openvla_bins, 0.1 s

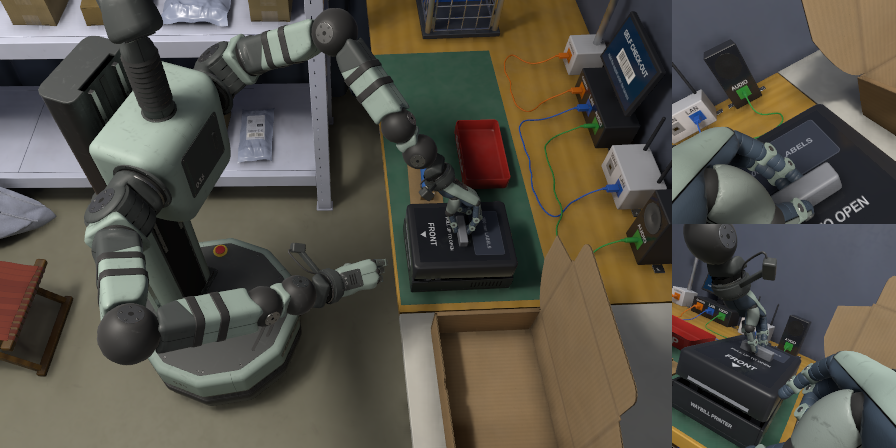R 68 87 1226, 29 -3 96, 93 -24 -29, 31, tips 13 9 105, 12 69 105, 5 37 62, -9 34 56. L 271 9 1307, 3 87 50, -100 4 -2, 11, tips 13 -27 104, 19 -51 105, 6 -51 105, -8 -35 49. Base. Camera 1995, -2 -56 -83

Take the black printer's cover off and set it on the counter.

128 128 128 128 128 128 98 128 128 128 128 128 128 128 128 128 128 128 128 128 128 127 128 128 128 0 128 128 128 128 128 128 128 128 128 128 128 128 128 128 128
